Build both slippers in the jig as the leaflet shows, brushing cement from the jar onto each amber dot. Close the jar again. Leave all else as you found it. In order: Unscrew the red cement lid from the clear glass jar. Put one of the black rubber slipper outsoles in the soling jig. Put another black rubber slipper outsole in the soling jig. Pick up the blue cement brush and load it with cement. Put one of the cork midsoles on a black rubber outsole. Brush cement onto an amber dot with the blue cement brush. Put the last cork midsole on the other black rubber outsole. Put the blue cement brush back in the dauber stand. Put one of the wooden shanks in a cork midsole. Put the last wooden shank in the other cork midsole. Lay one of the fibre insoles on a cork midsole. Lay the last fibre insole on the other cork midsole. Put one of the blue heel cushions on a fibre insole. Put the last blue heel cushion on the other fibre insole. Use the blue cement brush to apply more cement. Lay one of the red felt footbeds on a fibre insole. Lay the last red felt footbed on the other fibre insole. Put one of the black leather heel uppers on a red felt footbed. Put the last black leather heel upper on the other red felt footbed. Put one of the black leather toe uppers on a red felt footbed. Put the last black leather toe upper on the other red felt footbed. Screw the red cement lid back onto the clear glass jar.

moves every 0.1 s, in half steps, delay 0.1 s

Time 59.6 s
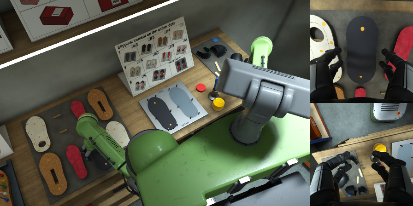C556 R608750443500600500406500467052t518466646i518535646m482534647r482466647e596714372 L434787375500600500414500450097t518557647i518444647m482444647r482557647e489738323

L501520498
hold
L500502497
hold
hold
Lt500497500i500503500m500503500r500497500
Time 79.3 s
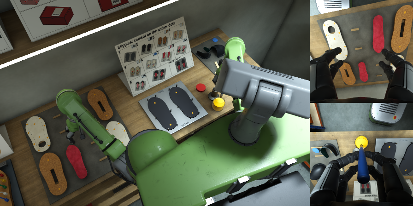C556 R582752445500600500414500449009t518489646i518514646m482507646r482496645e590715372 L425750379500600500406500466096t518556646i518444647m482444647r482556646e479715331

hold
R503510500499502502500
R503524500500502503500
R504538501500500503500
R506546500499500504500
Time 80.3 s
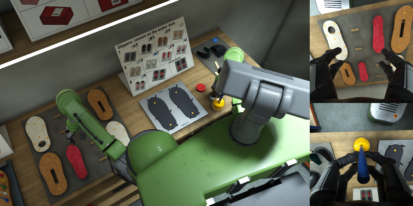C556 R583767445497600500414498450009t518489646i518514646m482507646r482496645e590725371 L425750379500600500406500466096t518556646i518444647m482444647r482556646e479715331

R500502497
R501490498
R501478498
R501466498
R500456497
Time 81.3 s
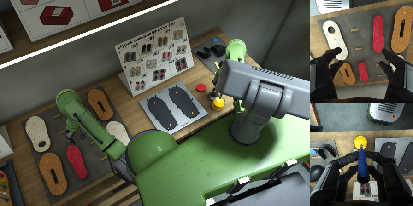C556 R580753444497600500414498450009t518489646i518514646m482507646r482496645e590715371 L425750379500600500406500466096t518556646i518444647m482444647r482556646e479715331

R420516471
R405536466
R405542466
R412546467
R423542470
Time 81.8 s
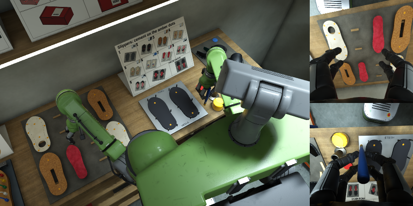C556 R557761436498600500414498450009t518489646i518514646m482507646r482496645e585720367 L425750379500600500406500466096t518556646i518444647m482444647r482556646e479715331

R440534478
R456524483
R478520489
R494516495
R501516498
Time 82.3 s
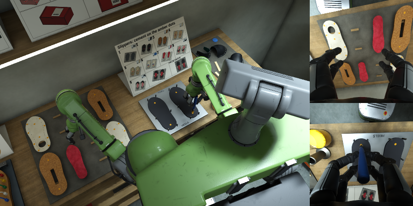C556 R547768432498600500414498450009t518489646i518514646m482507646r482496645e583723365 L425750379500600500406500466096t518556646i518444647m482444647r482556646e479715331

R503514500
R503510500
R503500500
R503492497
R498480496
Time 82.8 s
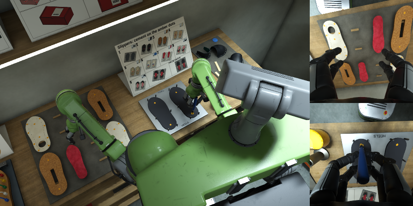C556 R547770432497600500414498450009t518489646i518514646m482507646r482496645e583724365 L425750379500600500406500466096t518556646i518444647m482444647r482556646e479715331

R475466483
R451462468
R435474460
R426490457
R424498456
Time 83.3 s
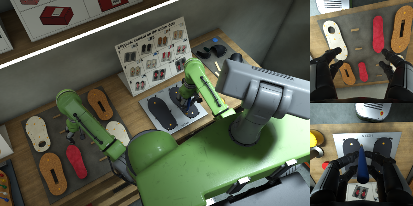C556 R534764425498600500414498450009t518489646i518514646m482507646r482496645e579720364 L425750379500600500406500466096t518556646i518444647m482444647r482556646e479715331

R424500456
R430512458
R440524462
R467524477
R489520491
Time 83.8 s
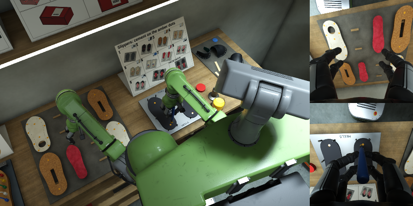C556 R518767416498600500414498450009t518489646i518514646m482507646r482496645e574720363 L425750379500600500406500466096t518556646i518444647m482444647r482556646e479715331

R501518498
R503516500
hold
Re500526503
Re499528502
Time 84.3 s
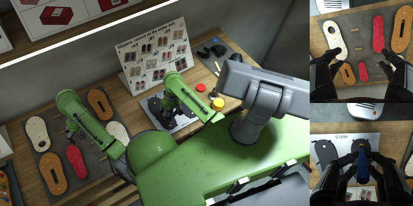C556 R518770416497600500414498450009t518489646i518514646m482507646r482496645e574722363 L425750379500600500406500466096t518556646i518444647m482444647r482556646e479715331

hold
hold
R505494497
R504484501
R488480526
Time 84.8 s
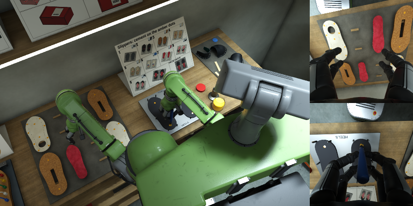C556 R518769416497600500414498450009t518489646i518514646m482507646r482496645e574723363 L425750379500600500406500466096t518556646i518444647m482444647r482556646e479715331

R467482556
R456488576
R451494585
R451496587
R453496586
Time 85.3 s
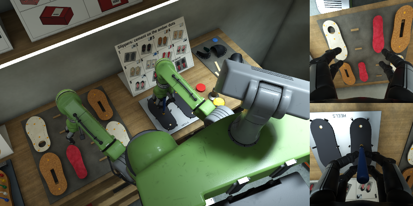C556 R507767435498600499414498450009t518489646i518514646m482507646r482496645e560717380 L425750379500600500406500466096t518556646i518444647m482444647r482556646e479715331

R456498578
R463502568
R478508541
R493512515
R503516500
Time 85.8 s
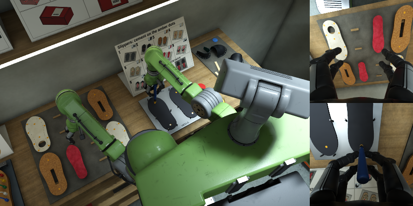C556 R498769449498600499414498450009t518489646i518514646m482507646r482496645e551712392 L425750379500600500406500466096t518556646i518444647m482444647r482556646e479715331

R504512498
R503508497
hold
R501494498
R506482502
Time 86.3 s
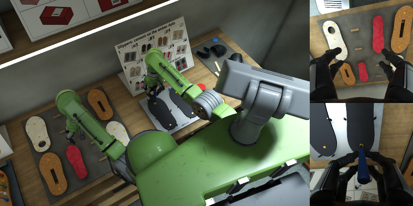C556 R498770449497600500414498450009t518489646i518514646m482507646r482496645e552713391 L425750379500600500406500466096t518556646i518444647m482444647r482556646e479715331

R529468515e510498506 Le499498502
R555462529
R574474537
R578488541
R580498542
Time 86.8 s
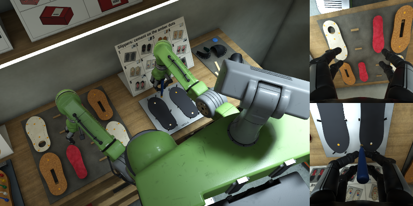C556 R512764456497600500414497450009t518489646i518514646m482507646r482496645e558712394 L425750379500600500406500466096t518556646i518444647m482444647r482556646e479714331

R578500544
R574514540
R564524534
R540524518
R516518506
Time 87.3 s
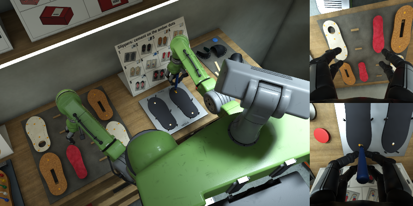C556 R528767466497600500414497450009t518489646i518514646m482507646r482496645e565714398 L425750379500600500406500466096t518556646i518444647m482444647r482556646e479714331

R503516497
R500514497
hold
R501502498
R504494498
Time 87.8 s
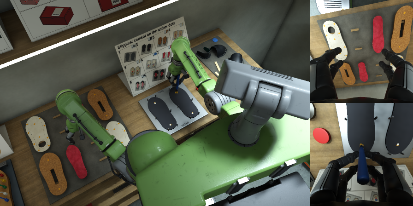C556 R528770466497600500414498450009t518489646i518514646m482507646r482496645e565716398 L425750379500600500406500466096t518556646i518444647m482444647r482556646e479714331

R504484498
R501472498
R500466497
R500464497
R503468497
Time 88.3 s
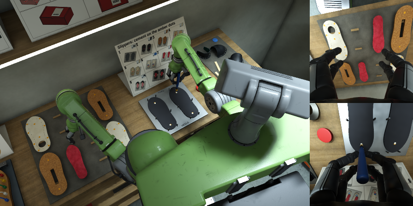C556 R528764466497600500414498450009t518489646i518514646m482507646r482496645e565713398 L425750379500600500406500466096t518556646i518444647m482444647r482556646e479714331

R504480498
hold
hold
hold
L485504484500498500500r500501500
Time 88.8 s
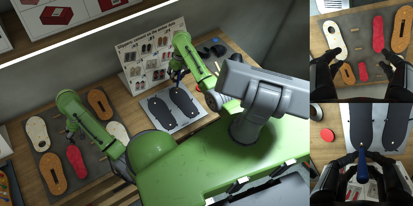C556 R528762466497600500414498450009t518489646i518514646m482507646r482496645e565711398 L425750379500600500406500466096t518556646i518444647m482444647r482556646e479714331

L465512467500496500500
R500498497 L444520449500492500500
L427528437502490501500
L420532431502488501500e465514488
Re499496502 L420534431502488501500e462510489
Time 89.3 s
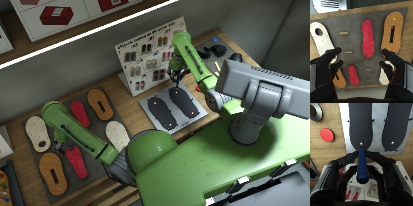C556 R528762466497600500414498450009t518489646i518514646m482507646r482496645e565711398 L412756368501600500408501461096t518556646i518444647m482444647r482556646e474717330

L421538432500488503500
L424542432499490502500
L425546433499490502500
L430552440500490503500
L451552458
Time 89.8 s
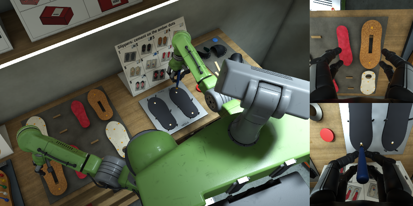C556 R528762466497600500414498450009t518489646i518514646m482507646r482496645e565711398 L389769349502600500413501451096t518556646i518444647m482444647r482556646e460722326

L474548475500496503500
L492534488
L501520496
L503508500
L504504501
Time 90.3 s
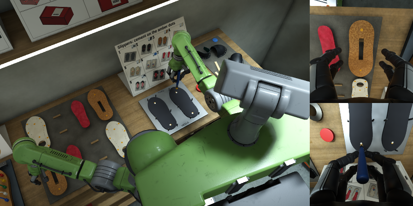C556 R528762466497600500414498450009t518489646i518514646m482507646r482496645e565711398 L385777346501600500414501450096t518556646i518444647m482444647r482556646e459726325

hold
L501500498
hold
hold
hold
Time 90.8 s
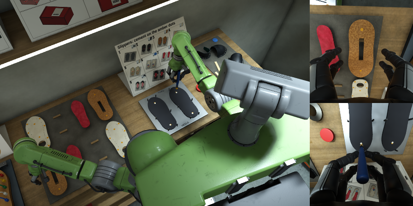C556 R528762466497600500414498450009t518489646i518514646m482507646r482496645e565711398 L385778346501600500414501450096t518556646i518444647m482444647r482556646e459726325

hold
hold
L504496498
hold
hold
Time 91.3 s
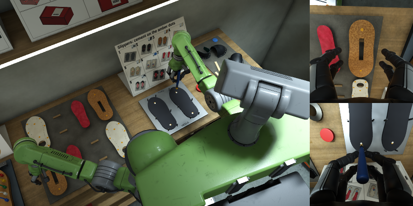C556 R528762466497600500414498450009t518489646i518514646m482507646r482496645e565711398 L386777346500600500414501450096t518556646i518444647m482444647r482556646e459726325

hold
L503506500
L503518500
L502528501
Re499510502 L503536503500502503500e499506502
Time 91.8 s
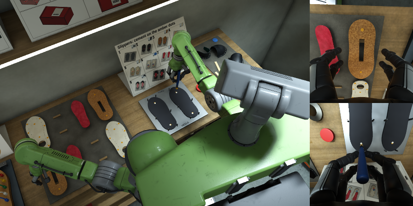C556 R528762466497600500414498450009t518489646i518514646m482507646r482496645e565711398 L386781346501600500414501450096t518556646i518444647m482444647r482556646e459728325

L502538501
L504534501
L503526500
L501518498
L501508498
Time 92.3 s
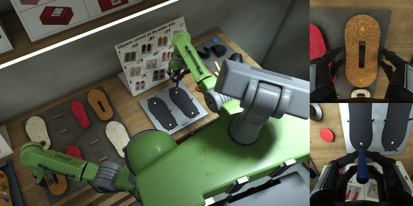C556 R528762466497600500414498450009t518489646i518514646m482507646r482496645e565712398 L385790347500600500413500450096t518556646i518444647m482444647r482556646e460730325

hold
L504498498
hold
Rt500515493i500478490m500480489r500520489 Lt500497500i500503500m500503500r500496500
Rt500516493i500477489m500479489r500522488 Lt500495500i500505500m500505500r500494500
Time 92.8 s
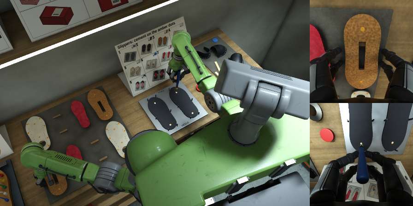C556 R528762466497600500414498450009t518489646i518514646m482507645r482496645e565712398 L386790346499600500413500450095t518556646i518444647m482444647r482556646e460730325

Rt500516492i500476489m500478488r500522487
Li500505500m500505500r500494500
Lt500498500i500505500m500505500r500494500
Li500505500m500505500r500494500
Lt500497500i500505500m500500501r500499500
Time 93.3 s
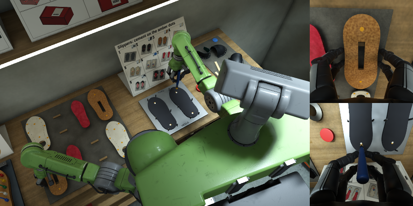C556 R528762466497600500414498450009t518489646i518514646m482506645r482496645e565712398 L386790346499600500413500450083t518551646i518452647m482449646r482550646e460730325

Lt500497500i500505500m500499500
Lt500496500i500501500m500500501
Lt500497500m500499499
Lt500497500i500499500
Lt500498500i500507500m500505500r500493500
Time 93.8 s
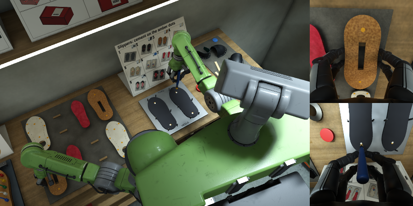C556 R528762466497600500414498450009t518489646i518514646m482506645r482496645e565712398 L386790346499600500413500450078t518547646i518453647m482448646r482550646e460730325

Lt500492500i500518499m500516500r500483500
Lt500484499i500529496m500527499r500473498
R507498498 L501496498t500482499i500528496m500527498r500471497
R525496495 L501488498
R548492491500502500500 L504478501
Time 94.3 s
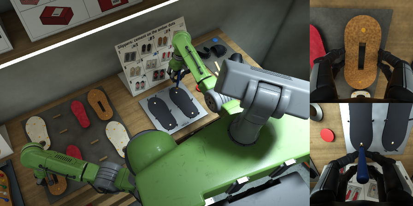C556 R529761466497600500414498450009t518489646i518514646m482506645r482496645e565712398 L385790346500600500413500450073t518546647i518456647m482451647r482548646e460730325

R578488486500506500500 L518468507
R599484483501508498500 L535460517
R609482480500508497500 L562464535
R612482480498508499500 L582470549
R611484482498508499500 L594478557
